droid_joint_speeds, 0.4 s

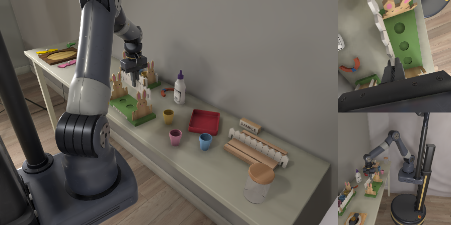R joints -46 43 74 0 62 133, 418 370 969, 0 1 -100, -100 -5 0, 4. Torso joints 534. Base. Camera -64 -529 1501, 50 66 -56, 81 -59 2

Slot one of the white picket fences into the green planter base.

[0.00, 0.03, 0.02, 0.00, -0.06, 0.00, 1.00, 0.000, 0.000, 0.000, 0.000]
